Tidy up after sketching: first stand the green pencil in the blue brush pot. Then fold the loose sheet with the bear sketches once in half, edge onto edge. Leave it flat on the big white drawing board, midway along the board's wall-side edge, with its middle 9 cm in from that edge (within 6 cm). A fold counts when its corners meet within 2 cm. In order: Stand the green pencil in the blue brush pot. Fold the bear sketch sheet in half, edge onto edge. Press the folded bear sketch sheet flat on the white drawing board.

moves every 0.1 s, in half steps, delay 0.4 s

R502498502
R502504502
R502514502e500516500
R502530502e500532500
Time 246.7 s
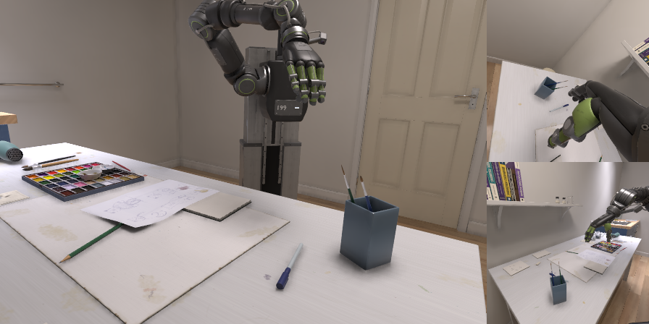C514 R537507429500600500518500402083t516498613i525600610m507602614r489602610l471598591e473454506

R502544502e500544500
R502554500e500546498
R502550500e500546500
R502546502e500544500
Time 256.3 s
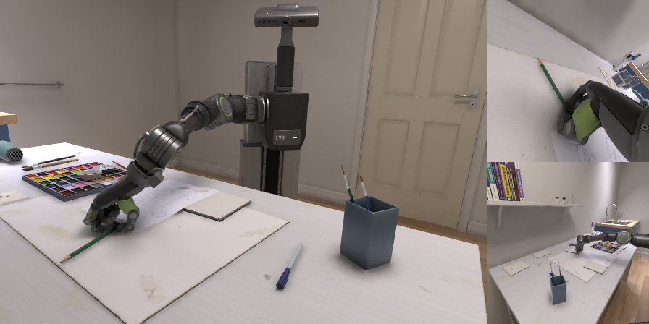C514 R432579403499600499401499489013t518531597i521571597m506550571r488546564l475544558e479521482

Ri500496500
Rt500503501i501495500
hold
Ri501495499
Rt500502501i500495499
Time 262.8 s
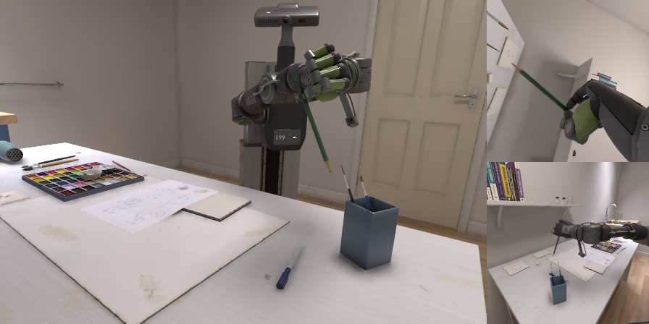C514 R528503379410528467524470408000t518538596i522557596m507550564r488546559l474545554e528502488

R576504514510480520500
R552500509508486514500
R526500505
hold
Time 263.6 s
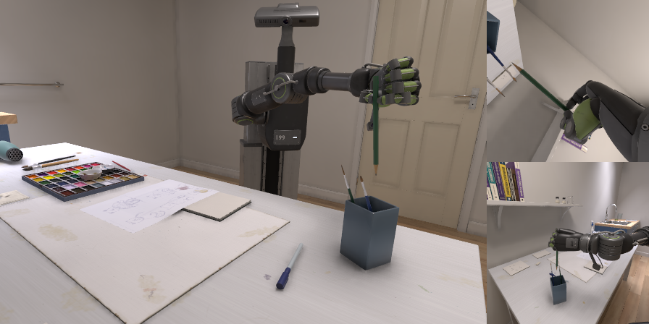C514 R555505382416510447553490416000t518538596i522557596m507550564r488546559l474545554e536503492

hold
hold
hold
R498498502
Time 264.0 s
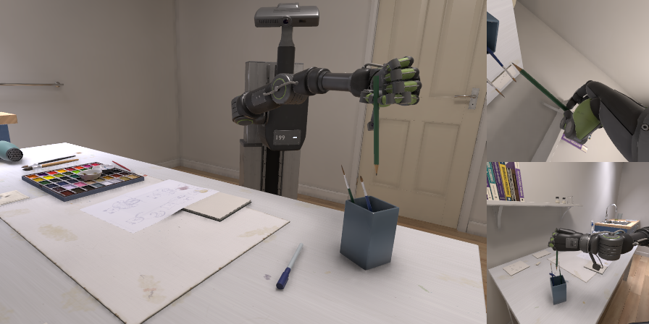C514 R555504382416510447552490415000t518538596i522557596m507550564r488546559l474545554e536504492

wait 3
R504518502500496504500e492488500
R506538500500492506500e488486498
R510558500502490508500e488492496
R512568498502490508500e490504492
R512574500e490516486
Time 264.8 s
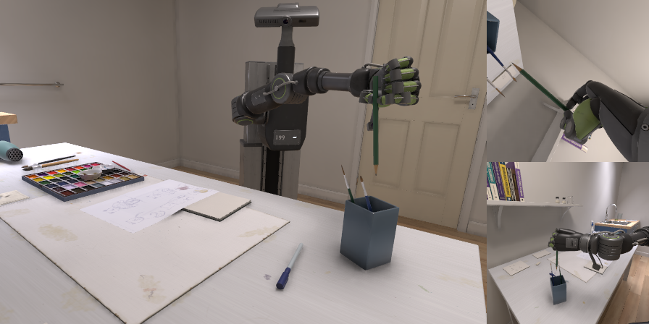C514 R555505382416510447553490416000t518538596i522557596m507550564r488546559l474545554e535502492

R508578502e492528484
R504576502e500536486
R502576502e500538488
R504574502e500544488
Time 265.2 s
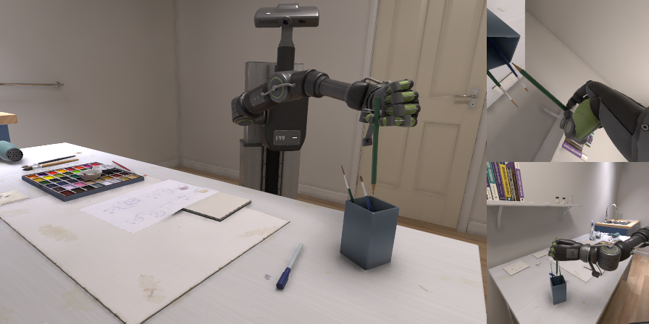C514 R557517381419505441559494419000t518538596i522557596m507550564r488546559l474545554e533503491

R502572502e502544492
R502558502e504538496
R502536504
R500520504
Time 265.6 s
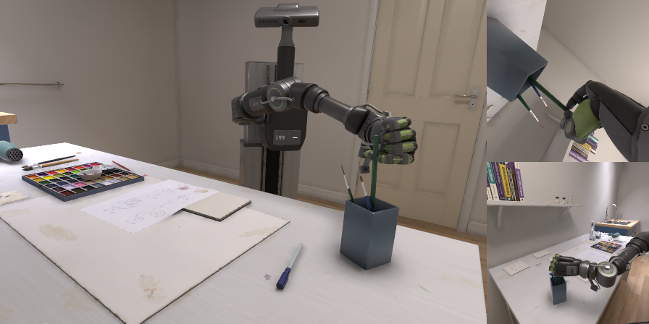C514 R558533381420506441559494419000t518538596i522557596m507550564r488546559l474545554e533510488

R500512502
hold
hold
hold
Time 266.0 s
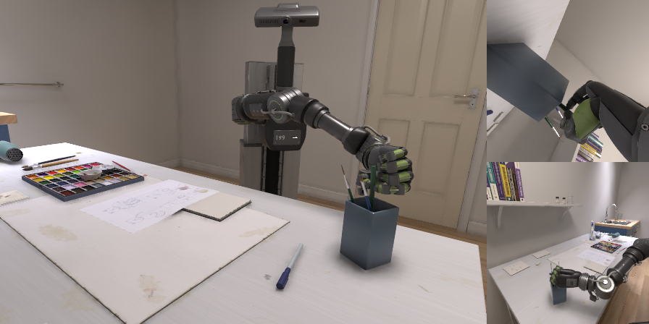C514 R558544382419505441559494419000t518538596i522557596m507550564r488546559l474545554e534516487

hold
Rt500501500i500498499
Rt500500499i500499500
Rt500499500i500501500
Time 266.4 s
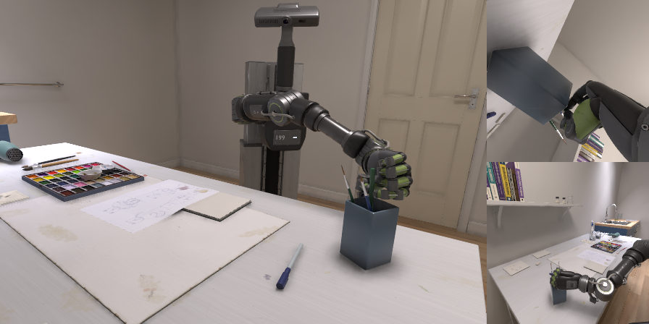C514 R558545381419505441559494419000t518538596i522557596m507550564r488546559l474545554e534517487

Rt500498500i500502500
Rt500497500i499503500
R500498502t500496500i499504501
Rt500492502i498511502m500500503r500500502l500500501
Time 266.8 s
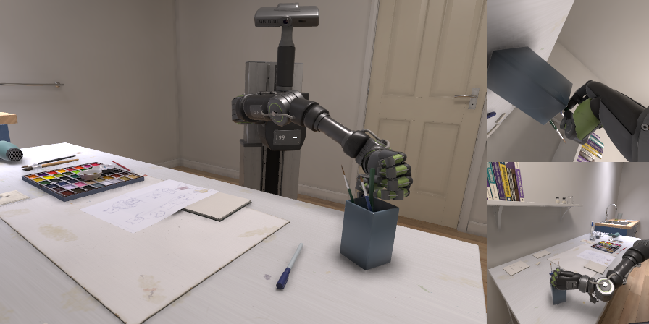C514 R558545381419506441559494419000t518537596i522557596m507550564r488546559l474545554e534517487

Rt501494502i499510501m500500504r500501503l500499502
Rt501497501m500500505
Rt501501500r500500503l500500503
Rm500500502
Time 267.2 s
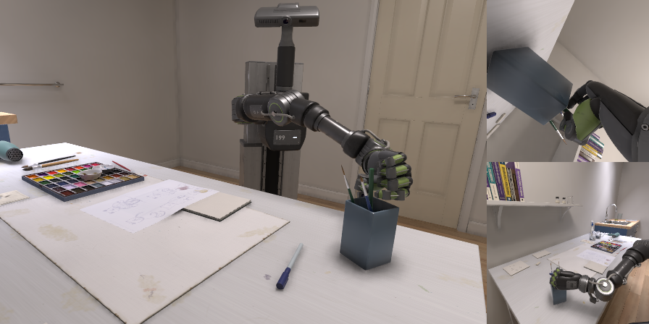C514 R558545381419506441559494419005t518534596i522561597m507550564r488546559l474545554e534517487

Rr500499502l500500502
Rm500500501
hold
hold
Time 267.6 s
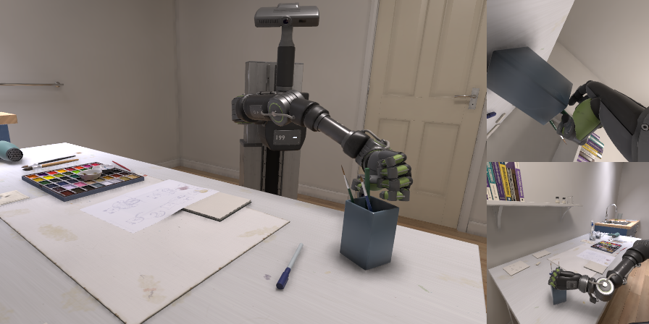C514 R558545381419506441559494419013t519530598i521570597m507550569r488547562l474544556e534517487

R510488510
R524476521
R535454529e504476508
R535436531e502468508
R511420524500504496500e494452508
R484420516502508490500e482442510
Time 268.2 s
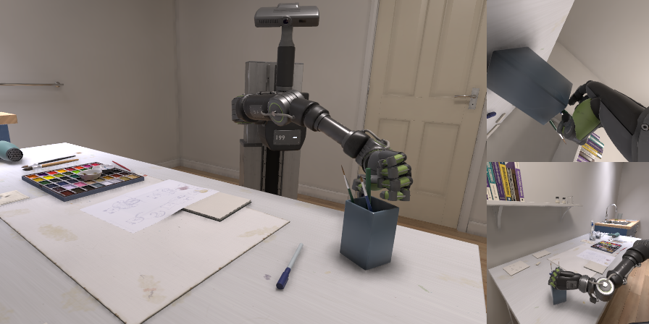C514 R559544382419506441559494419012t519531598i521570597m507550571r488546564l474544558e534515488

R442440503504512482500e462440499
R406466492505518476500e444450491
R386480483507520474500e438454491
R384482483507520472500
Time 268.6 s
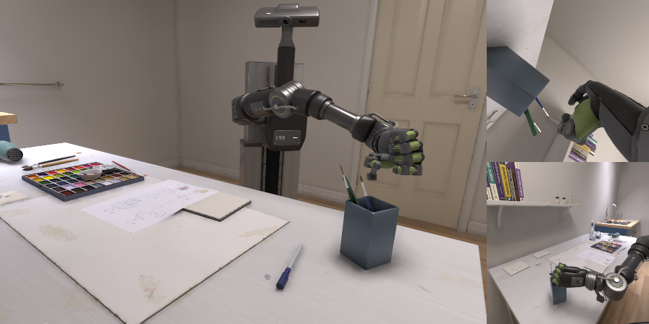C514 R564531388419507442558493418012t519531598i521570597m507550571r488546564l474544558e533506489

R386482487507520472500
R388484491507520472500
R388486495507520472500
R388490501507522472500e430482500
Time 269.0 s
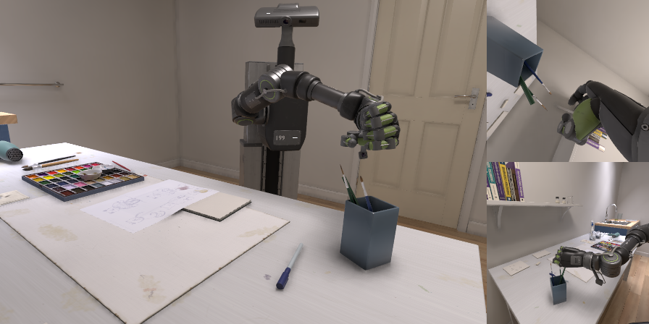C514 R545524386415523452546488412012t519531598i521570597m507550571r488546564l474544558e521496488

R388494509507522470500
R390498516507522470500
R391500522507524470500
R391504526509524468500
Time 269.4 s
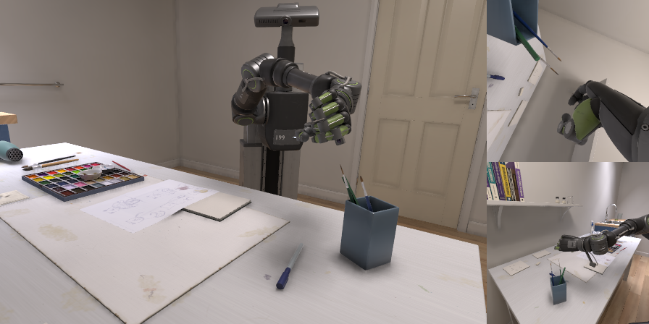C514 R522522384416542466530485406012t519531598i521570597m507550571r488546564l474544558e508491488

R393506532509524468500e426496518
R397508536509524468500e423500522
R403510542507524468500e427502524
R411510546507524468500e431504530
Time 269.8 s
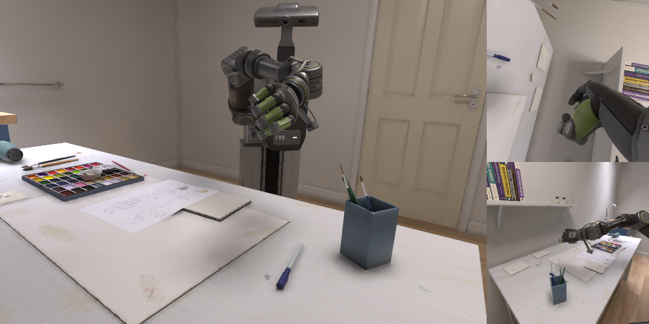C514 R499523388423561482511485402012t519531598i521570597m507550571r488546564l474544558e493487491

R417514552509522470500
R419516556509524470500
R425522560509524470500
R431524564507524468500e427528540
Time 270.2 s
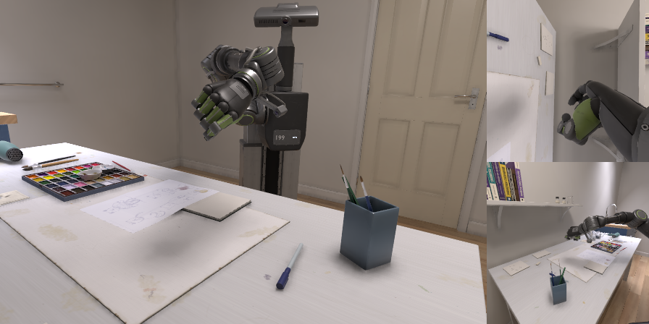C514 R479526395437578497492490401012t519531598i521570597m507550571r488546564l474544558e478487496

R434530569507524468500
R438534571509524468500
R444542573509522468500
R452548573509522468500e437568547
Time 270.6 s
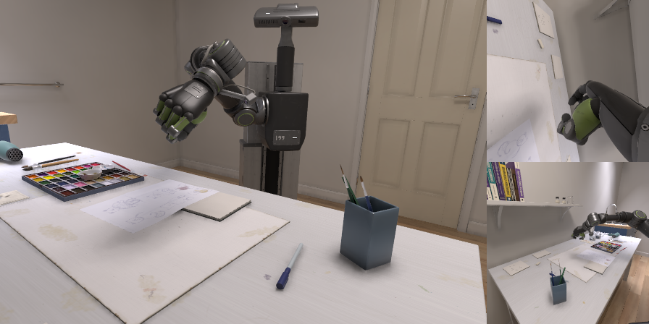C514 R463530407456589510474499403012t519531598i521570597m507550571r488546564l474544558e464491504

R458554577509524470500e439594545
R460558579509524470500e447614543
R466562579509522470500
R466560579509522470500e475614543
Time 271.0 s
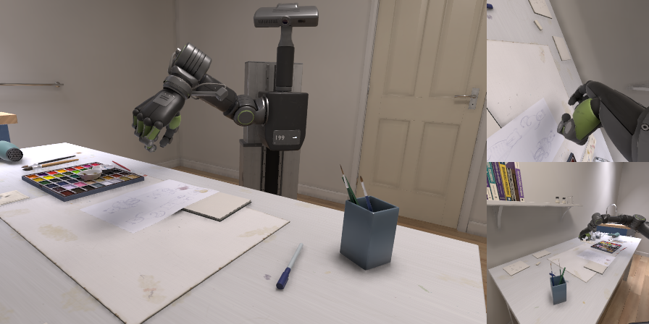C514 R451539422481596520461511409012t519531598i521570597m507550571r488546564l474544558e450501514

R472550567509518476500e487582542
R477536549506514484500
R489518526504508492500
hold
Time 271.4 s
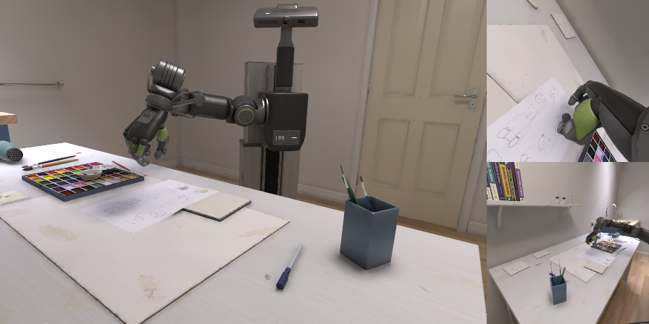C514 R445551438506596526451526417012t519531598i521570597m507550571r488546564l474544558e442525523

hold
hold
hold
hold
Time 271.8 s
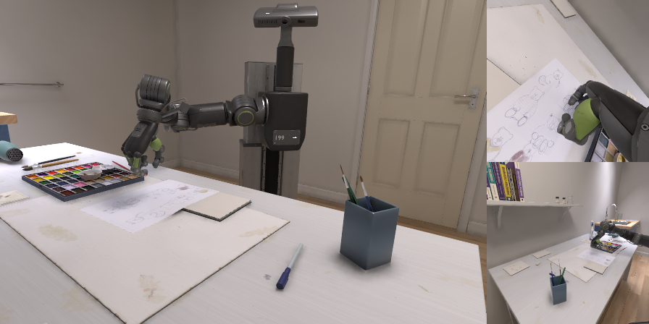C514 R441557446519594528447533422012t519531598i521570597m507550571r488546564l474544558e441532528

R502500500
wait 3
Rt500499501i500502501m500500501
Rt499491507i499510505m499502510r500500505l500500501
Rt498475512i501528507m498519530r499505523l500500512
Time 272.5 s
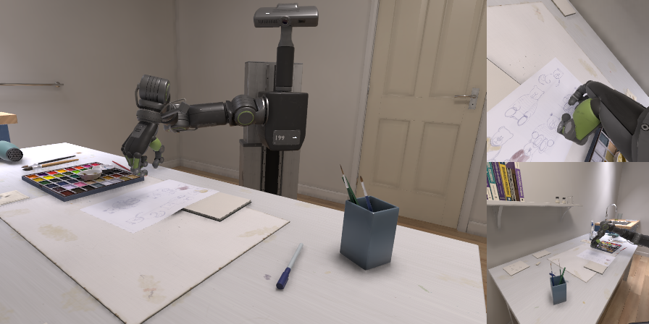C514 R441558446518594528447534422012t519531598i521570597m507550571r488546564l474544558e441532528

Rt498461510i502535504m499549536r498534542l496517532
Rt499463504i504533498m501564523r499563534l494548532
Ri504520495r500564516l492563514
Rt500485497i503511496m502527496r502544497l496553493
Rm501510497r503517494l498527487
Rm500504499r502507496l501509492
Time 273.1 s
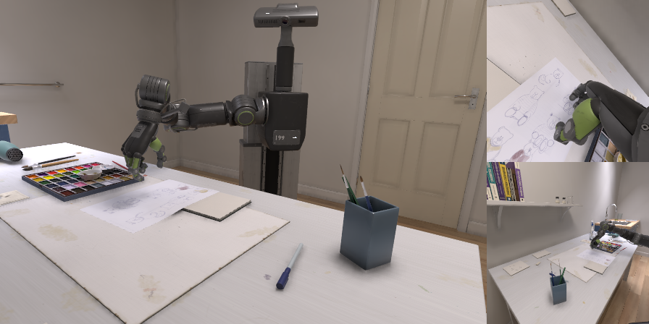C514 R441558446518594528447534422068t517503610i521599605m505576606r486558597l473548580e441532528

R502508498496500502500
R504524496490500506500
R504542492484500512500l500502498
R506556490478502516500
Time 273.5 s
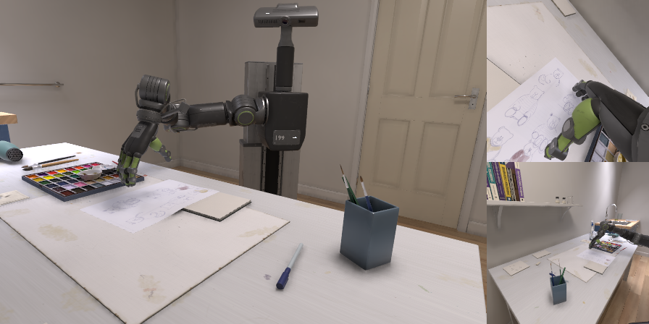C514 R441558446518594528447534422083t516483607i525615600m507616605r488614602l467607584e441532528

R508560488476502515500
R506552492480500512500
R504538496488500506500
R502526498
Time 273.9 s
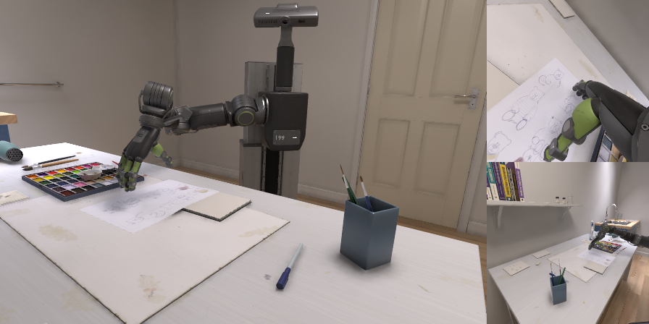C514 R441564445513597521445524420083t516482607i525615600m507617605r489617600l468609582e441538532

R502512498
R500504500500500502500
hold
hold
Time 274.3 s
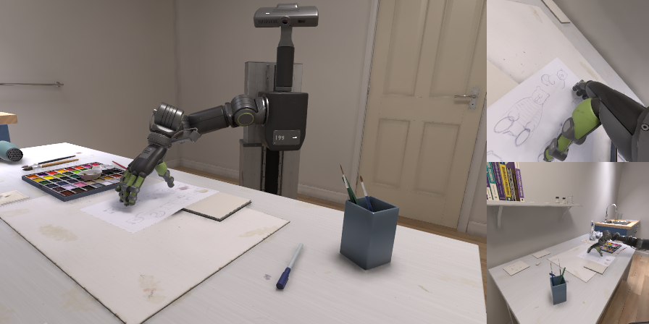C514 R442574443507599509444511418083t516482607i525615600m507617605r489617600l468610581e442543537

hold
hold
R502500500
R502502500
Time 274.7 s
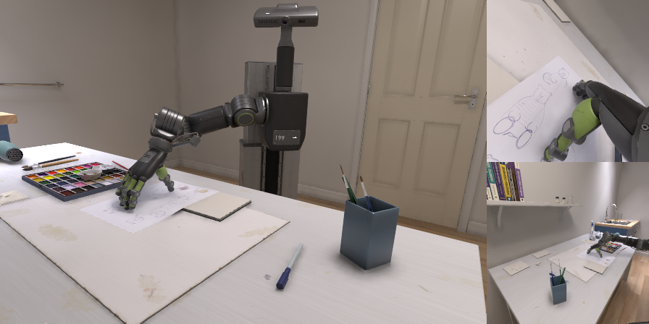C514 R442575443506599509444510418083t516482607i525615600m507617605r489617600l467610581e442543537

hold
R502502500
hold
R498502498
R494502490
R486502478
R481502468
R475502461
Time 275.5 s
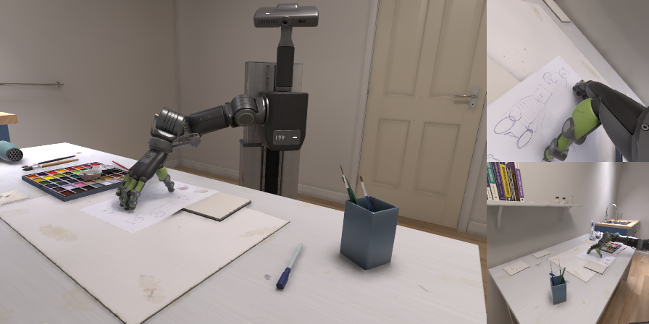C514 R442575443506600508443510418083t516482607i525615600m506618605r489617600l467610581e442543537

R475502459
R473502461
R473502461500500500500m500499501
R475502463498500500500
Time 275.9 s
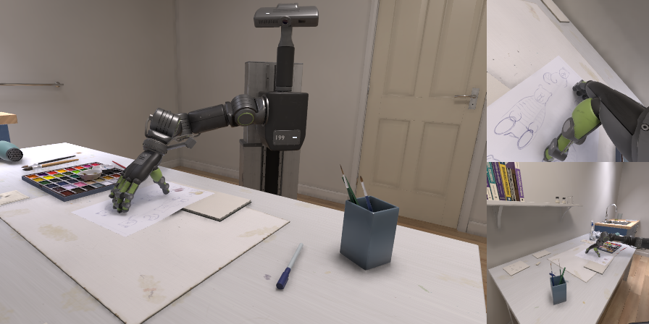C514 R438575437505599508443510418083t516482607i525615600m506618604r489617600l467610581e441538532

R479504468494500502500
R483504474494500504500
R486504480494500504500
R492502486494500504500
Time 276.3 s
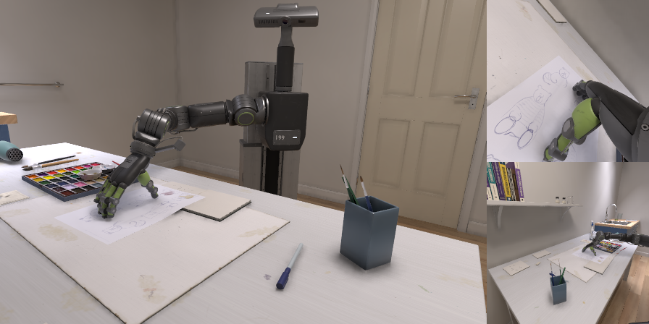C514 R432576429505600508444509418083t516482607i525615600m506618605r489617600l467610581e441530526

Rm500499500
R502500498498500502500
hold
hold
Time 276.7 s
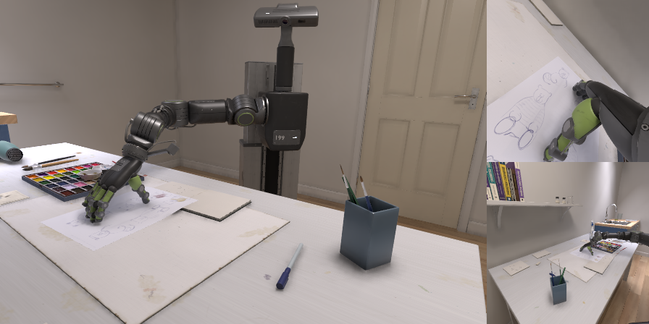C514 R429576424502600503443504418083t516482607i525615600m506617605r489617600l467610581e442527523

hold
R502500502
hold
hold
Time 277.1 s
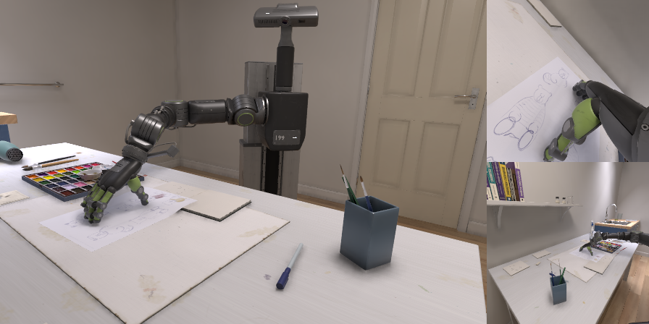C514 R429577424501600502443503418083t516482607i525615600m506617605r489617600l467610581e442527523

hold
Rt500506501i500495504m500494504r500495504l501495505
Rt500512504i500489507m500489507r500489507l503490508
R500502500i500488508m500488508r500488508l503489509
Rt500510505i500490506m500487508r500491506l502494505
R502506502t500506503m500492504r500495503l501496503
Rt500504501i500496502m500489504r500496502
R502508504
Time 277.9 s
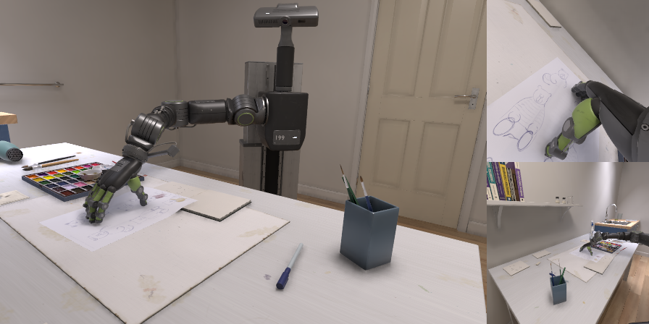C514 R429576424501600501443502418083t516490610i525607606m506614608r489608606l470602588e442527523

Rt500504501i500499500m500494502r500498501l500498501
R500506504t500512501i500495501m500491502r500497501l501497502
Rt500523502i500491503m500488503r500497501
R500504502t501528501i500489502m500486503r500496501l501498501
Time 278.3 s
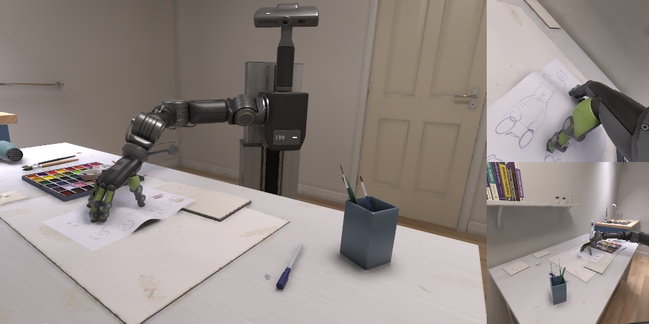C514 R429575424501600501443501418083t516494611i525601609m506611611r489602610l471598590e442527523

Rt501519501i500494501m500489503r500497501l500498501
Rt501509501i500496501m500489502r500495500l500496502
Rt500494500i500501500m500492501r500491500l500493503
Rt500489500i500503500m500494501
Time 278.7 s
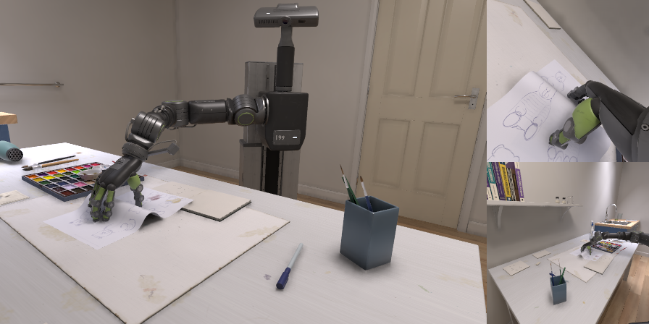C514 R429575424501600501443502418074t516508613i525592612m506604613r489599611l471595592e442527523

Rt500493499i501500500m500492500r500492500l501493503
hold
hold
hold
